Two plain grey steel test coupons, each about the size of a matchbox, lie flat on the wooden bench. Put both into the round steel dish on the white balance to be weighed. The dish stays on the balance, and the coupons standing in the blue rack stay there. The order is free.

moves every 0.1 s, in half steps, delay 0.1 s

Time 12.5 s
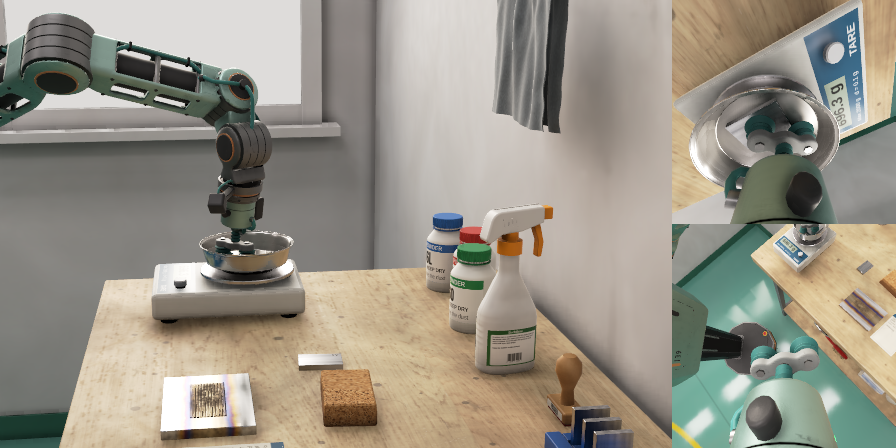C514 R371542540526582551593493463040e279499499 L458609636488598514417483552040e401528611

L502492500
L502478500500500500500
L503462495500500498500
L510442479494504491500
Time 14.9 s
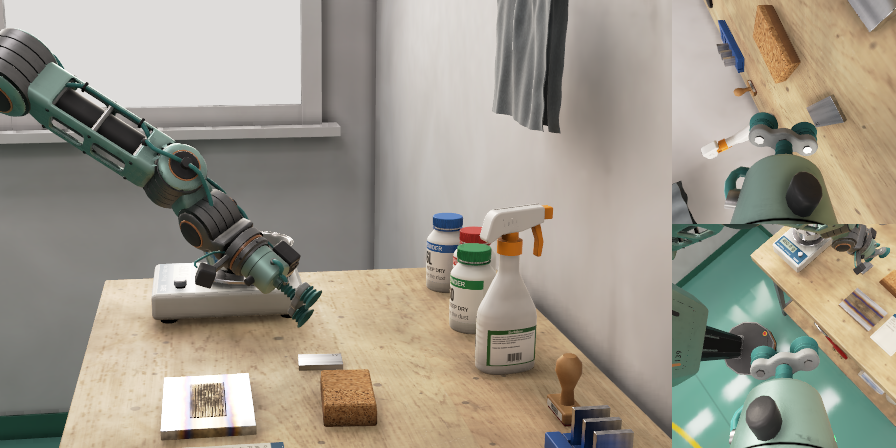C514 R372542540526582551593494463040e279499500 L491609571575554462476576561040e389533594

hold
hold
hold
L502502501
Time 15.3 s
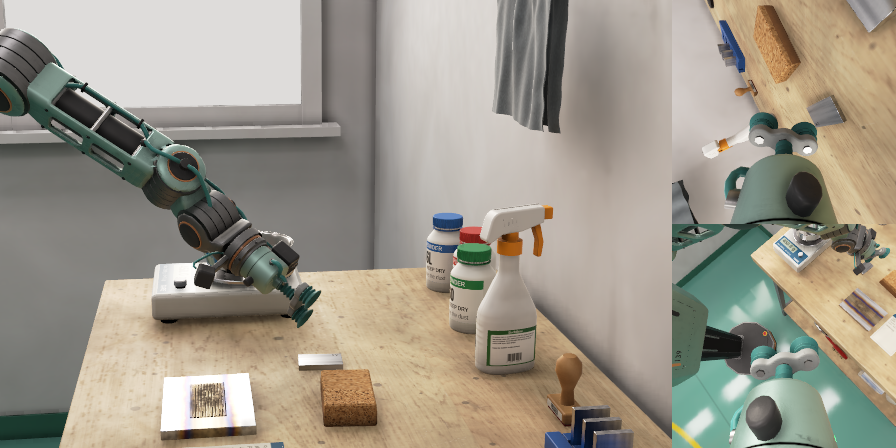C514 R372542540526582551593493463040e279499500 L490609571575554462476576561040e389533594

L502502501
hold
hold
hold
L505510495509502510460
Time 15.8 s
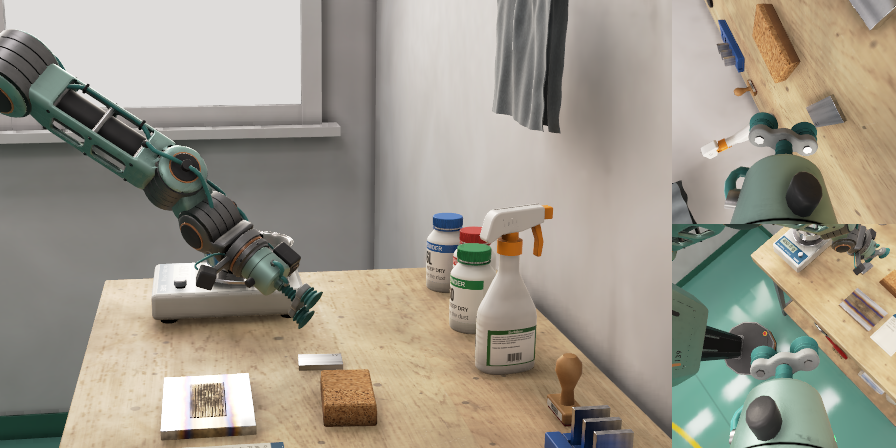C514 R372542540526582551593493463040e279499500 L491609571575554462476576561040e389533594

L512520489516504523500
L512522491519506528500
L509522494519506528500
L505520495519506528500
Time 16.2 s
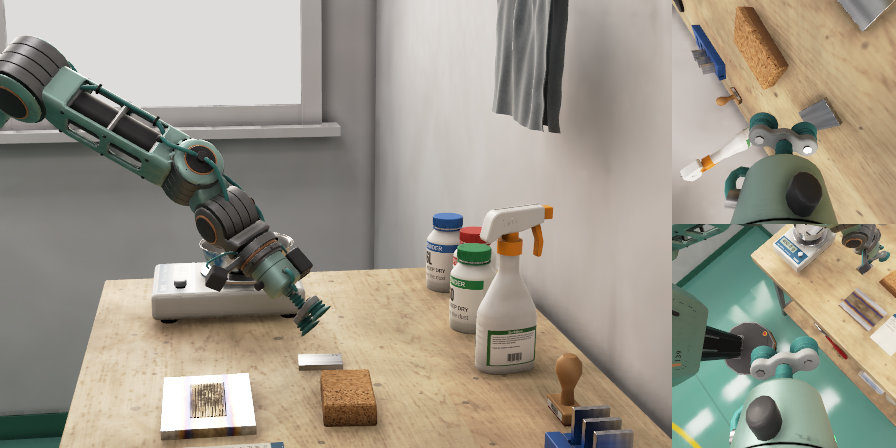C514 R372542540526582551593493463040e279499500 L493614569562571467466562571000e395536598

L503518497519506530500
L503520497518508531500
L503522497517508529500
L503524497517508529500
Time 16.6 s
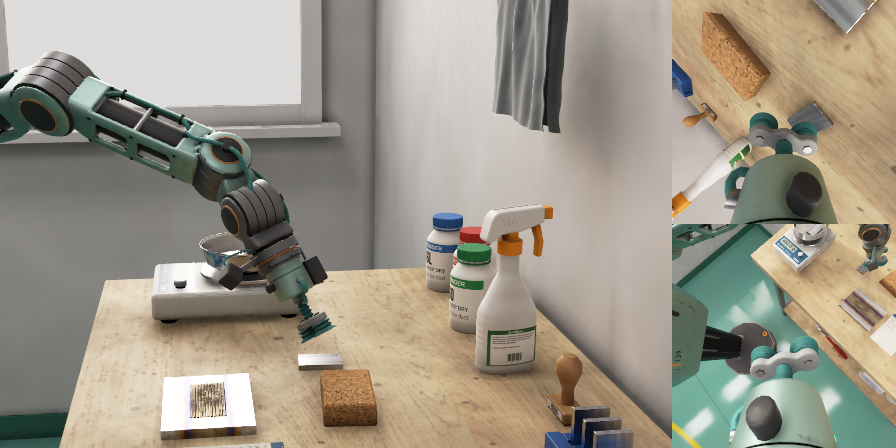C514 R371542540526582551593493463040e279499500 L494618568543587476458543580000e403544605

L503524495516508531500
L503528495514508525500
L506528501513506520500
L503526505507502513500
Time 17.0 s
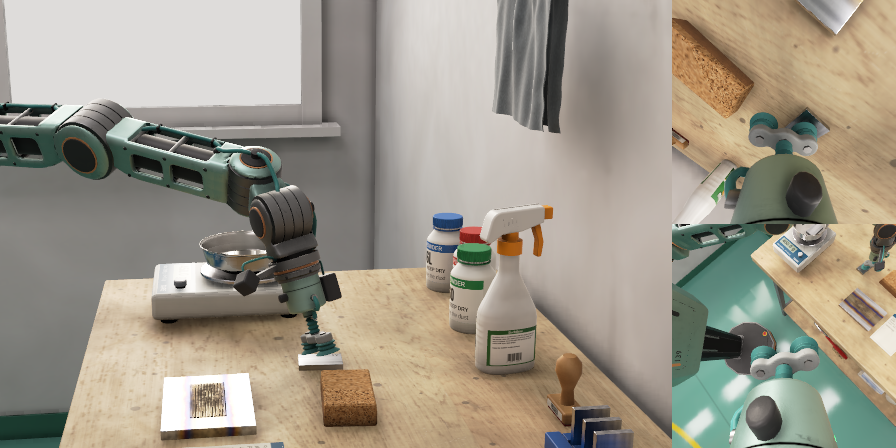C514 R372542540526582551593493463040e279499500 L494624567525596484456526586000e413566616

L501520506
L498512499
hold
L502502500
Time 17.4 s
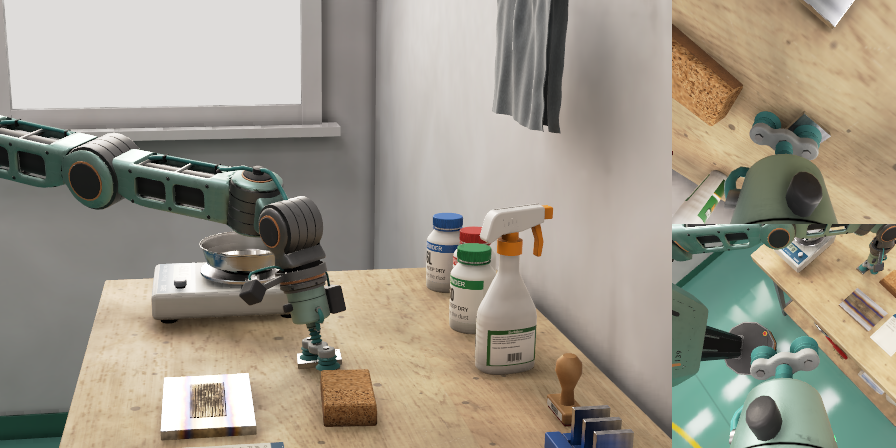C514 R371542540526582551593493463040e279499500 L494627568522597486455523586000e413571617

hold
L505498497
hold
hold
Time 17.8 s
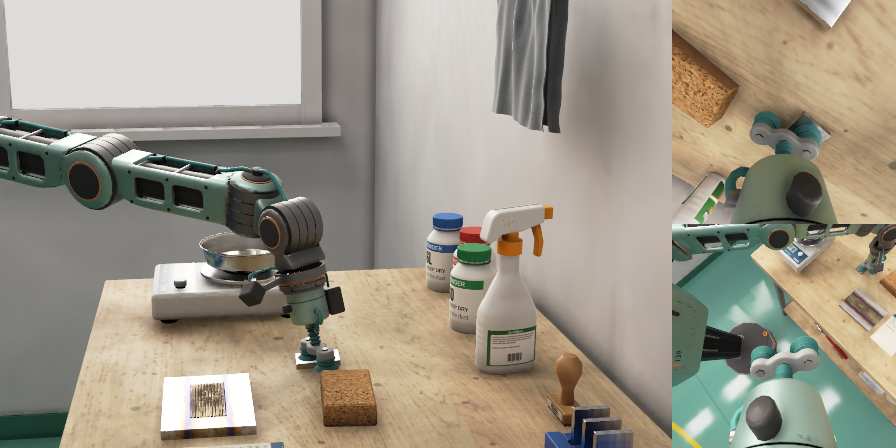C514 R372542540526582551593494463040e279499500 L494627569521597487455521587000e413571617

L505478497493500496500e502454500
L504458499492500492500e499414494
L500442508488500484500e482368484
L496434517483500479500e463354472
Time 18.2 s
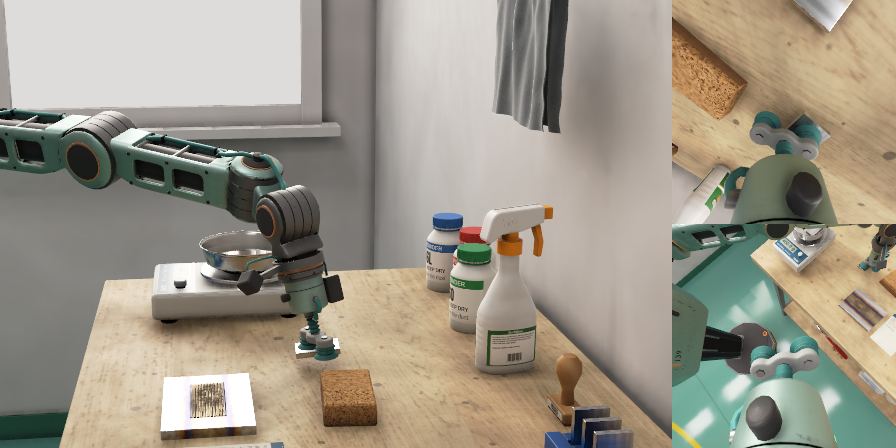C514 R372542540526582551593494463040e279500500 L493620569525596485456525586000e411556614

L490428529479498474500
L486430538480498468500
L482436547479498464500
L479444552481496461500
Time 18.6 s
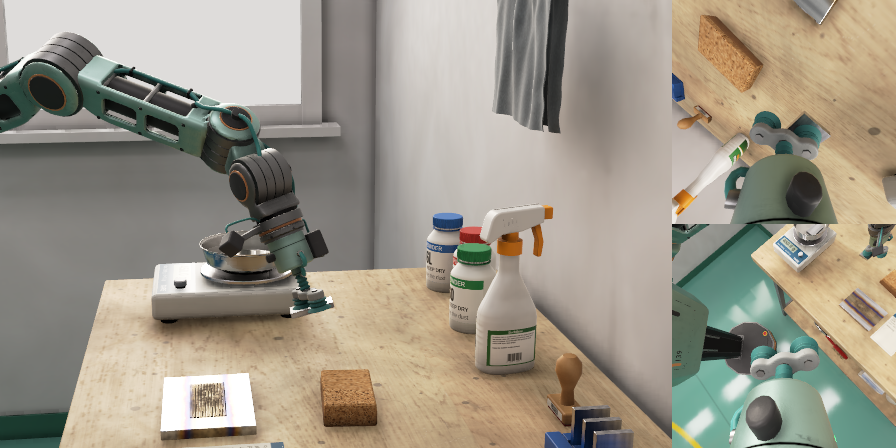C514 R371542540526582551593494463040e279500500 L491606577544586475461543582000e399529607

L475450559483496463500
L471454568485496462500
L465458580488496466500
L461462589492496475500e463452507
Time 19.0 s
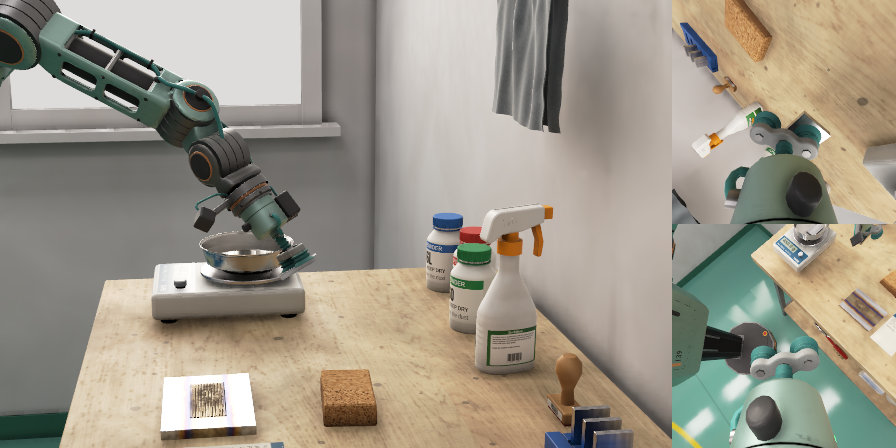C514 R371542540526582551593494463040e279500500 L484596591565571471471558576000e386515605

L460468594498498490500e475456518
L462476593504498509500
L465486588509498522500
L468494582509500531500
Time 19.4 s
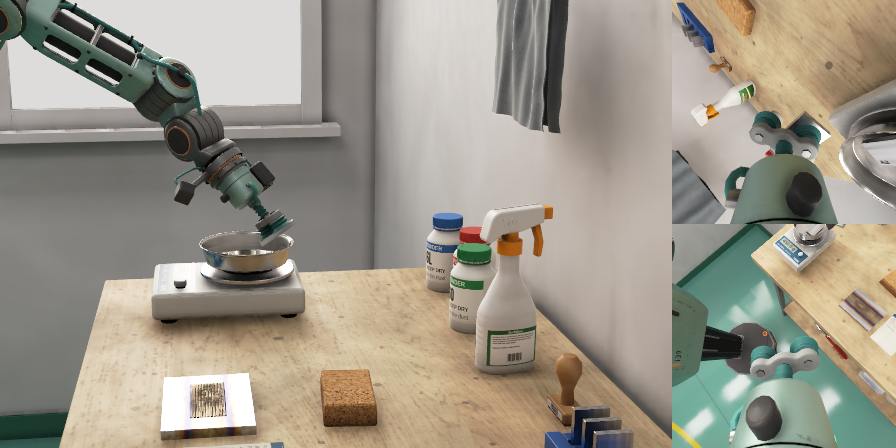C514 R371542540526582551593493463040e279499500 L476590611562575478465552578000e382506610

L468500575506502534500
L470506573504504534500
L472512572502504534500
L472520572500504537500
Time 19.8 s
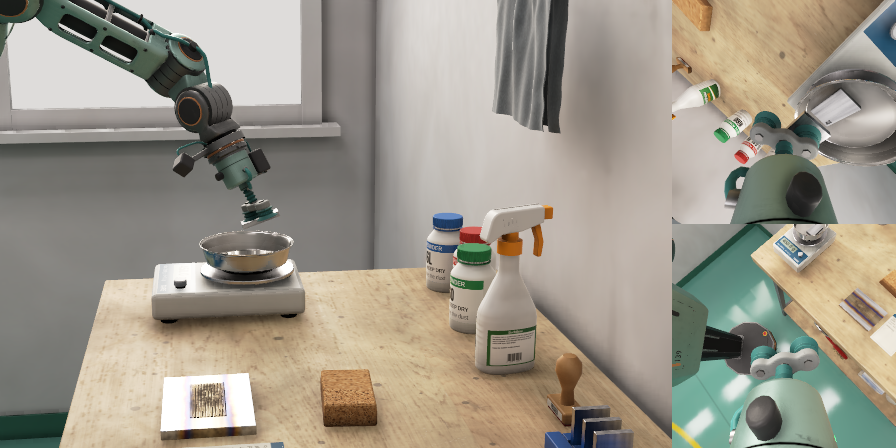C514 R371542540526582551593493463040e279499499 L469591627541590483454536581000e386502620

L471530570500504535500
L475542559497504530500e544518547
L483542543494502520500
L492524520
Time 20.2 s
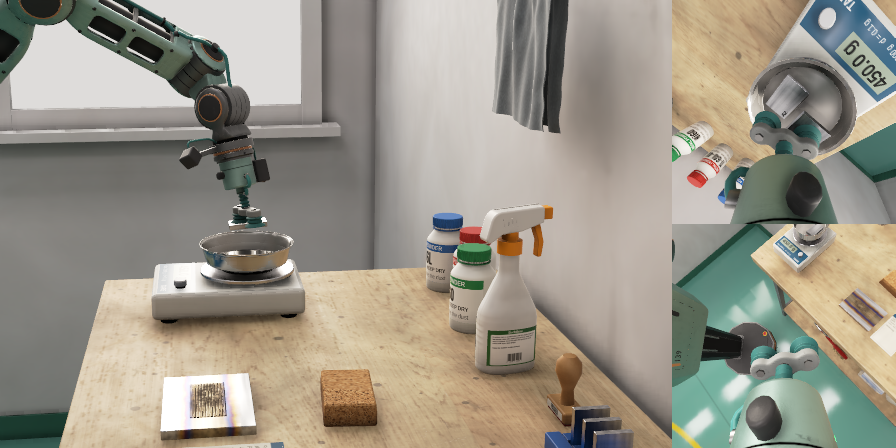C514 R372542540526582551593493463040e279499499 L464598639519597484448524582000e394505629

hold
hold
L500498500493500496500
L500500500490500494500
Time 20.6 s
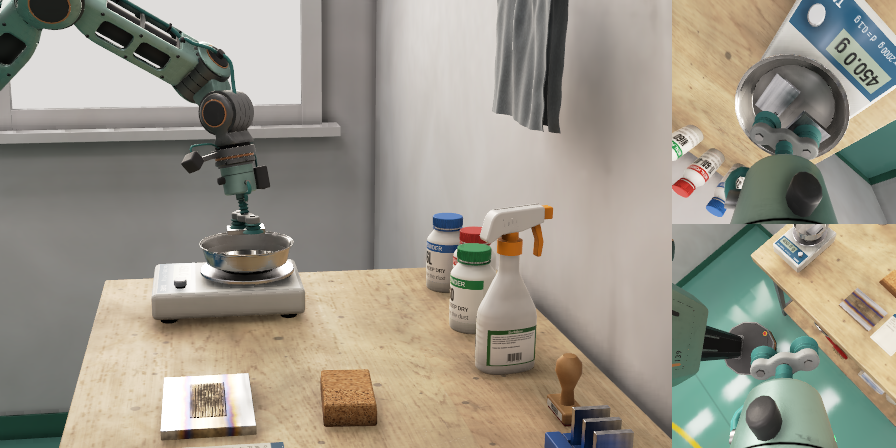C514 R371542540526582551593493463040e279499500 L463599640518597484448523582000e395506630

L502508500491500496500
L500526498490500500500
L500538498490500502500
L500534498
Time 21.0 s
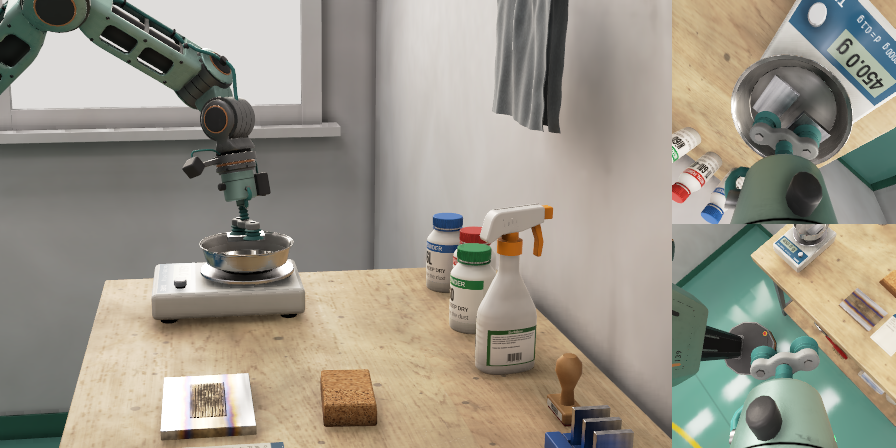C514 R371542540526582551593493463040e279499500 L463604640516597481447525581000e397508632

L500526500
L500518500
L500510500
L500504498
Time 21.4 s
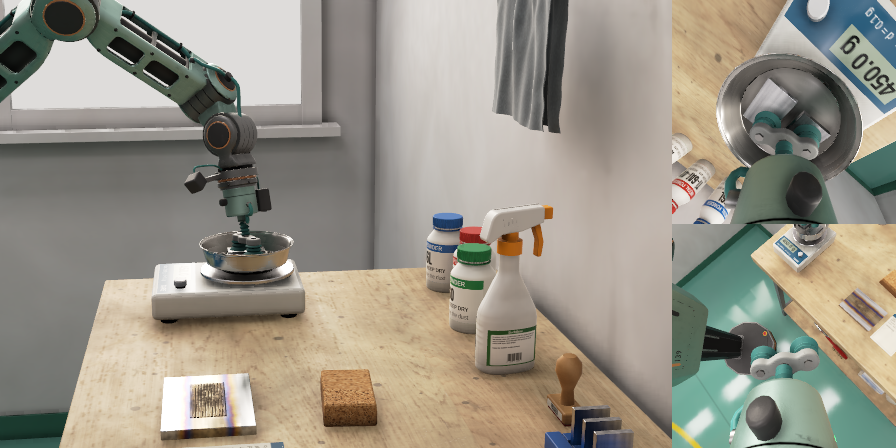C514 R371542540526582551593493463040e279499500 L463608640515597481447525581000e399510631

hold
L500504500493500496500
hold
hold
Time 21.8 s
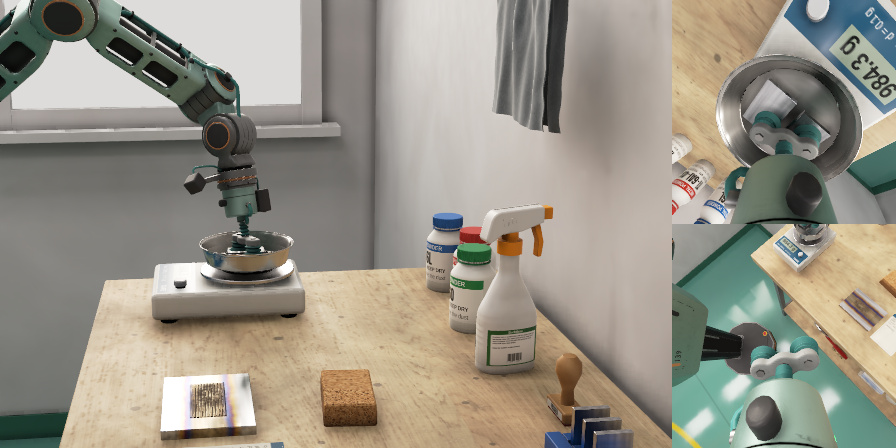C514 R371542540526582551593493463040e279499500 L463608639515597481447524582000e399510631

L500504500498500500530
hold
L502502500495500497500
hold
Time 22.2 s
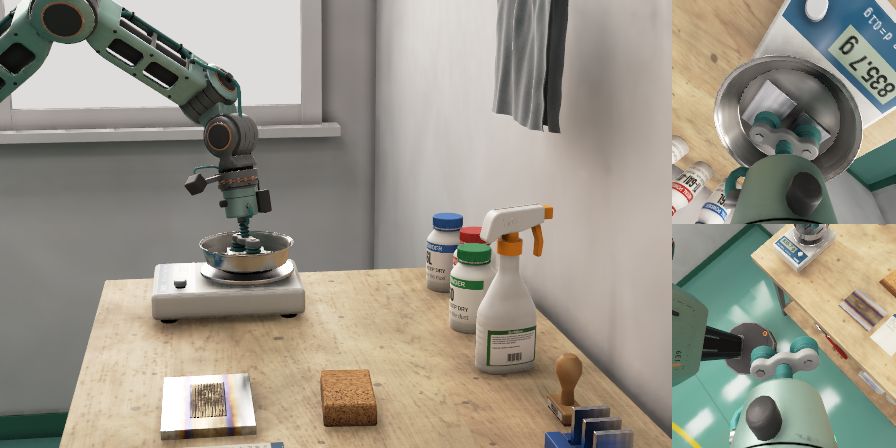C514 R371542540526582551593494463040e279499500 L464609639515597482447523582040e399511631

hold
hold
hold
L500496500
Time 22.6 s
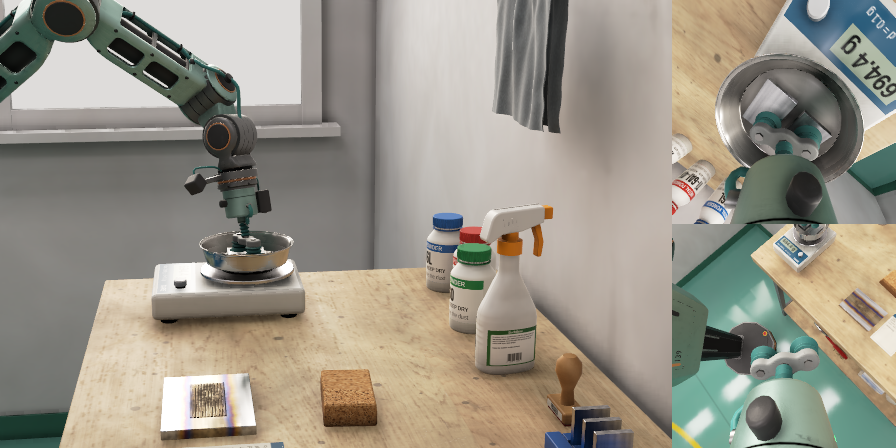C514 R371542540526582551593493463040e279499500 L464609639515597480448525581040e399510631

L500488500
L500474500
L498458500501500496500
L496442501501498487500
